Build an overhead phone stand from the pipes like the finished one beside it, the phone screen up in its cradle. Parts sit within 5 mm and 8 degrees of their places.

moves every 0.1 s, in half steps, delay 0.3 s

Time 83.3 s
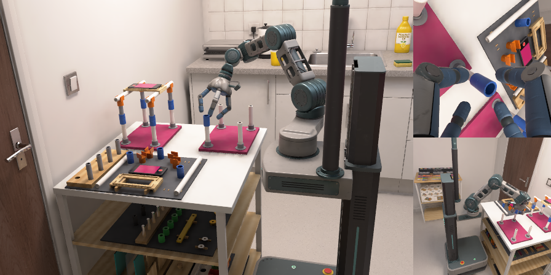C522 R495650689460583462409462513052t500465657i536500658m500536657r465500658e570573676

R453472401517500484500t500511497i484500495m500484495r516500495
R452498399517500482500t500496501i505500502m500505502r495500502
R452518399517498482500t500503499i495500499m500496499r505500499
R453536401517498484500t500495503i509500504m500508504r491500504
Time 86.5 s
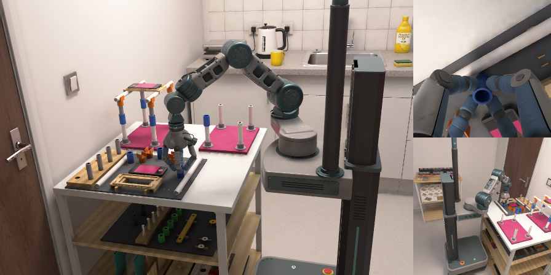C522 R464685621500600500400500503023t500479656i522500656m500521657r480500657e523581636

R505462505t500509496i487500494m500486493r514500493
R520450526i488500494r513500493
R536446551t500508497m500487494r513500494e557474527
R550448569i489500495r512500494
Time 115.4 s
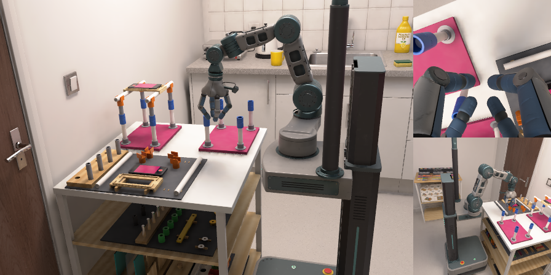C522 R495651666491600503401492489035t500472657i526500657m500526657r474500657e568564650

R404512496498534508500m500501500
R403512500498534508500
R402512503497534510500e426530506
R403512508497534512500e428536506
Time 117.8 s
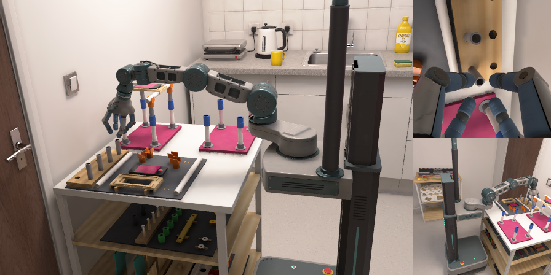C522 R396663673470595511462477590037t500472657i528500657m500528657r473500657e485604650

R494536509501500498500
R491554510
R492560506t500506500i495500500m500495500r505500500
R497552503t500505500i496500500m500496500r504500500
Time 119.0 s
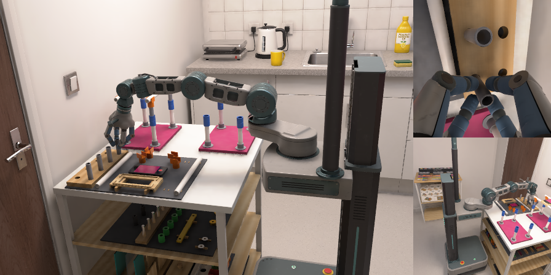C522 R394679675471595511461477589021t500481658i520500658m500520658r481500658e483613651

R500482500t500514492i478500487m500478487r522500487
R500462500t500512493i481500489m500481489r519500489
R500438500500500500500i480500489m500480489r520500489
R500424500t500513494i479500488m500479488r521500488
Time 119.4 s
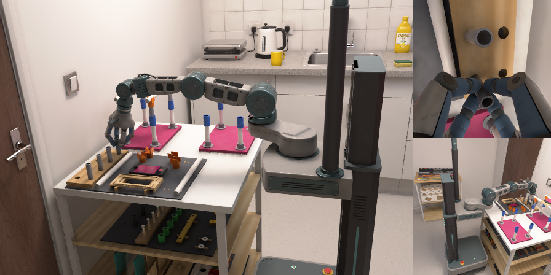C522 R394678675471595511461478589014t500484656i516500657m500517656r484500656e483612651

R504408499499500498500t500513493i479500487r522500487
R518400496
R546410491499500498500
R576428487499500496500e570432510
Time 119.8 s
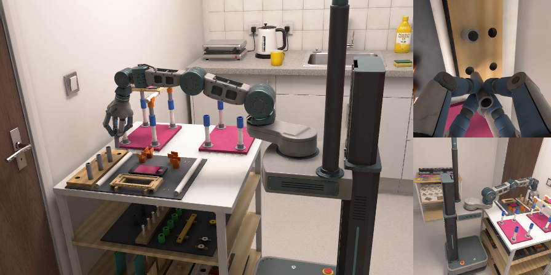C522 R394662675471595511461478590014t500484656i516500656m500517656r484500657e482606649

R599448486
R604464482499500496500
R609474479
R609480479
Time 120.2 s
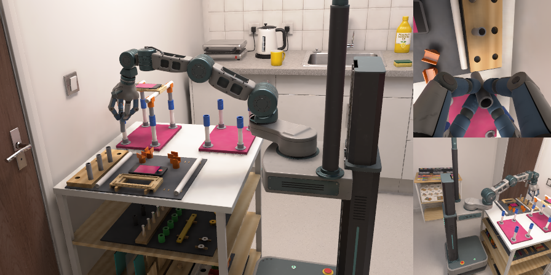C522 R408646673473596511461479590014t500484656i516500656m500517656r484500657e495592651

R612484484497500495500
R611484488
R611486494
R613484503497500495500
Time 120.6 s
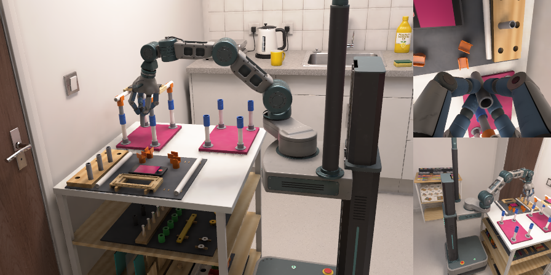C522 R431641669474596510461480590014t500484656i516500656m500517656r484500657e519579652

R610482514
R606484523
R604484536499500496500
R602482543
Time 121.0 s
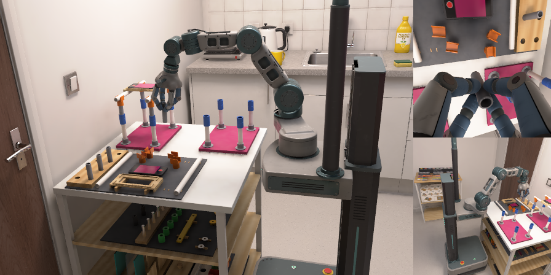C522 R455637670476597509460481590014t500484656i516500656m500517656r484500657e541570653

R596482552497500495500e577488508
R592482559e568496509
R591482565
R588482566499500498500
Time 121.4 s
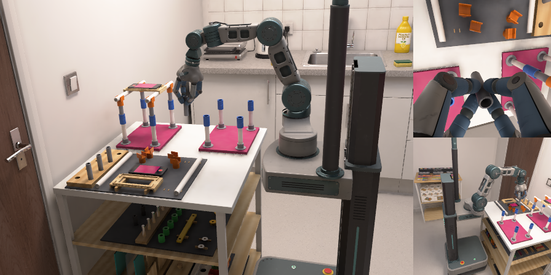C522 R476634679478597509460482590014t500484656i516500656m500517656r484500657e560565654

R588482566499500496500
R588482568
R588482566
R588484566502500499500
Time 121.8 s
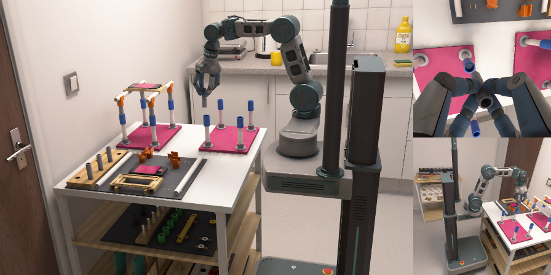C522 R495630693479597508459484590014t500484656i516500656m500517656r484500657e573564655

R586484566506500500500
R587482564510502503500
R589484564510502503500
R588486566510502501500
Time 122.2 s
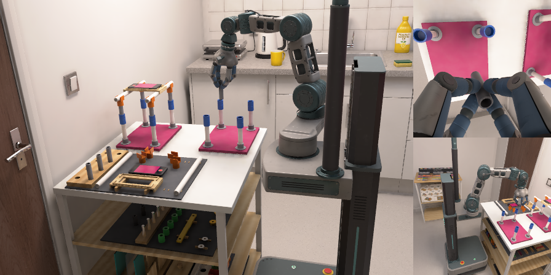C522 R514626708480597510459482590014t500484656i516500656m500517656r484500657e583563655

R586494568505500497500
R584506565498500493500
R572530558487500493500e505520553
R556548546483500494500e500526562
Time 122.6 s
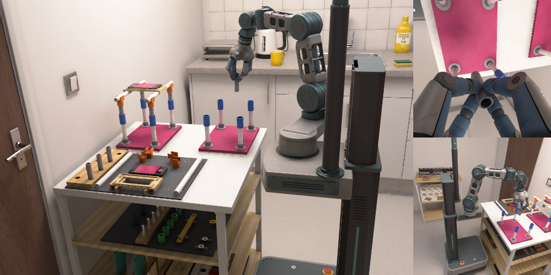C522 R532624722479596516460477589014t500484656i516500656m500517656r484500657e590562655

R533552525487500495500
R510542509
R498522499
R501506498
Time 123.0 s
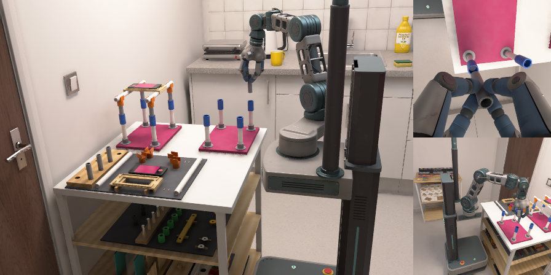C522 R545632732483598507459487590014t500484656i516500656m500517656r484500657e590567665

Rt500512494i479500488m499478487r523500486
hold
hold
hold
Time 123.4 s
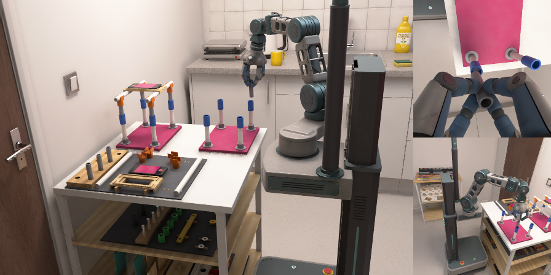C522 R545635732484598506459487590014t500484656i516500656m500517656r484500656e590567665

R498506499503500503500m499479488
R498514501504500507500
R498520499505500505500
R500524500
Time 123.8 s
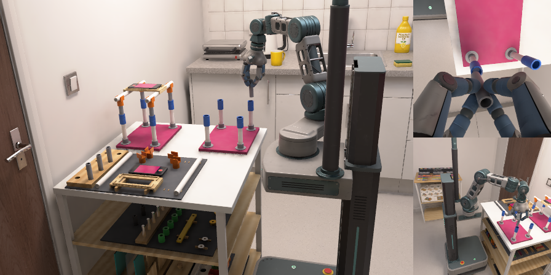C522 R544635732483598507459486590014t500484656i516500656m500517656r484500656e590567665

R498526499
R500528500499500502500
R500528500
R500528500
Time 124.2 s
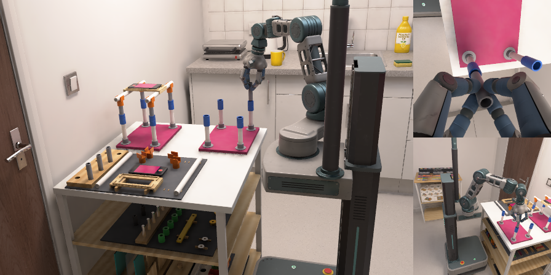C522 R544640732481598509459484590014t500484656i516500656m500517656r484500656e591567664

R500518500
R500508500
hold
hold
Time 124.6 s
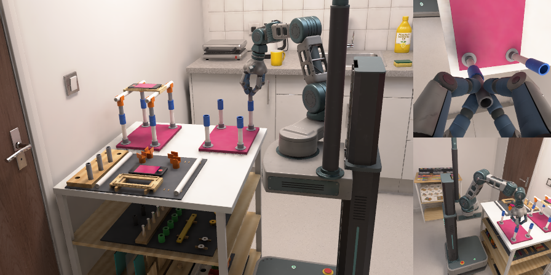C522 R544646732480598509459483590014t500484656i516500656m500517656r484500656e591567665

R500502500t500506498i489500495m500489495r512500494
R500500500t500499500i499500500m500499500r499500500
Rt500498500i502500500m500502500r498500500
R500500500t500496500i504500500m500504500r496500500
R500498500t500490500i511500500m500511500r489500500
R500492500t500487500i514500500m500514500r487500500
R500476500t500491500i510500500m500510500r490500500
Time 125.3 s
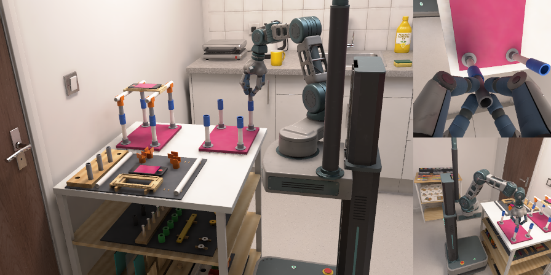C522 R544645732480598509459483590019t500481657i519500657m500519657r481500657e591567665

R499458498t500499500i502500500m500501500r498500500
R495432497502500501500t500502501m500498501
R484420490
R452446469500498500500
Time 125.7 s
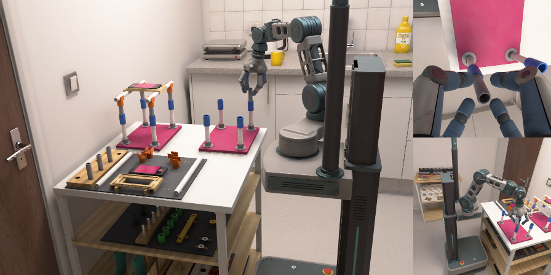C522 R544641732480598509459483590042t500470657i530500657m500531657r470500657e591567664

R420484448498498501500
R405510436i500500501
R405518436499498502500e475500483
R407522436
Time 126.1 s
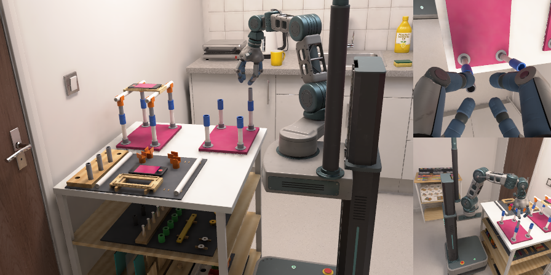C522 R535630725479597509459483589038t500472658i528500657m500529658r471500657e589564661

R407522438501498502500
R405524438501496502500
R405524436
R407524436499498502500
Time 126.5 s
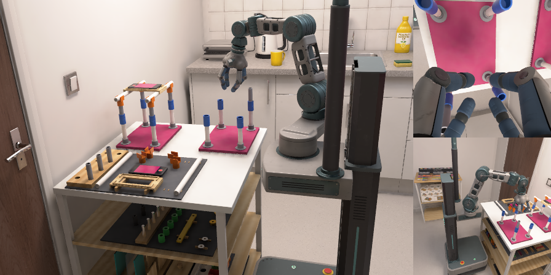C522 R515634712478597509458482589038t500472658i529500658m500528658r471500657e582564658

R405524438
R407524438499498502500
R407524438501498504500
R407524438
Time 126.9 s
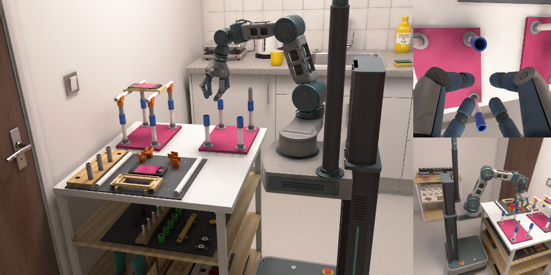C522 R495639698477597509457482588038t500472658i529500658m500528658r471500657e572565657

R405522436501498502500e433520495
R404524440
R406524442499498502500
R400524447499496504500
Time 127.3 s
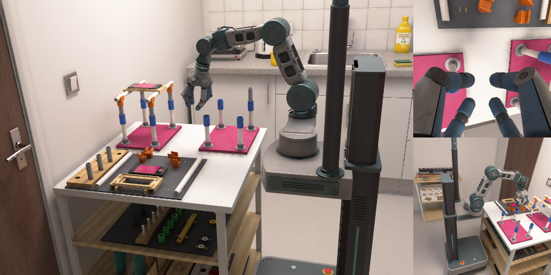C522 R475644684475597509456481588038t500472658i529500658m500528658r471500657e558567657

R397524450
R398524455501498502500
R397524459501498502500
R394524462501498504500e408542486
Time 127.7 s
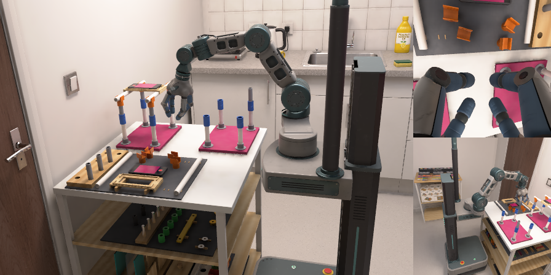C522 R454650673474596508455481587038t500472658i529500658m500528658r471500657e540573655

R393524468e407550486
R392524472501498502500
R389524473
R389524475501498504500
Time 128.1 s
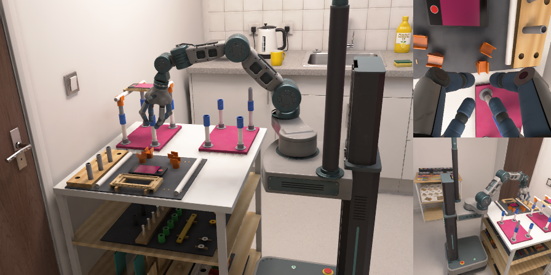C522 R431655664473596508454480587038t500472658i529500658m500528658r471500657e520582652

R390522478
R395520481501498504500
R404520481
R425516487
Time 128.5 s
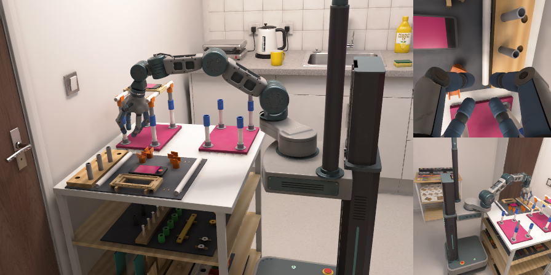C522 R408660658472596507453480586038t500472658i529500658m500528658r471500657e498593647

R451510491503498503500
R476504498
R494500500501500502500
R499498502
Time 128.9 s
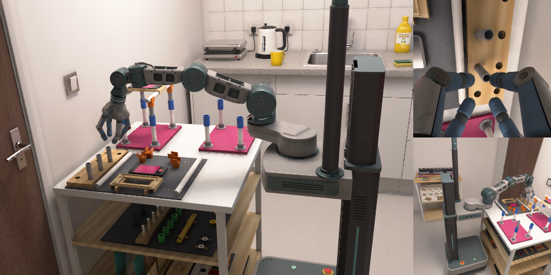C522 R392663654471595508452479585038t500472658i529500658m500528658r471500657e482603640

hold
hold
R495518503
R492536508
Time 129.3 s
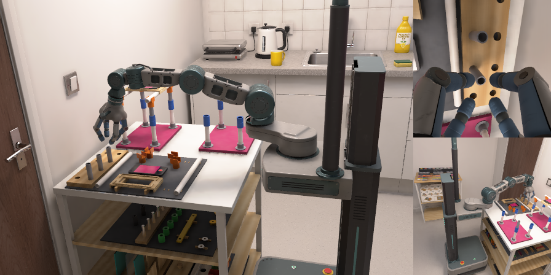C522 R391663655470595508452478585038t500472658i529500658m500528658r471500657e481604640

R490552508e490534506
R490560506t500507500i493500500m500493500r505500501
R495554505t500512500i488500500m500488500r511500501
R498542501t500506500i492500500r511500501
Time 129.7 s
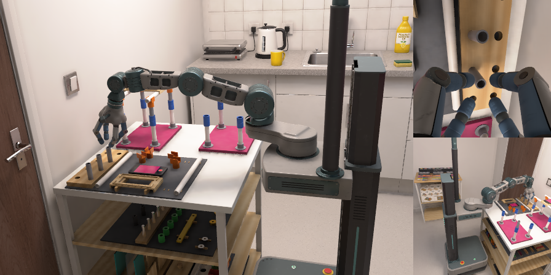C522 R389670655470595508452478585038t500472658i529500658m500528658r471500657e480608640

R500522500t500506500i494500500m500494500r506500500
Rt500503499i496500498m500497498r503500498
Rt500507496i490500495m500492495r508500495
Rt500510495i485500492m500485492r513500493
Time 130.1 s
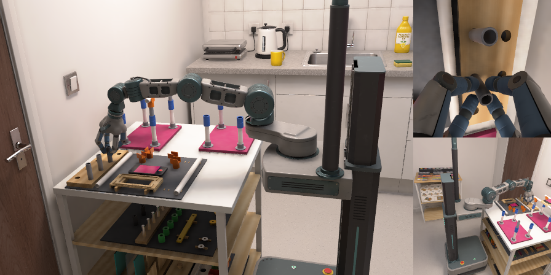C522 R388679656470595508452478585019t500481658i519500658m500518658r481500658e479612641

Rt500509496i487500494m500487493r512500494
Rt500512494i483500491m500482490r516500491
R500496500t500513493i481500489m500480489r518500490
R499480502i482500490m500481490
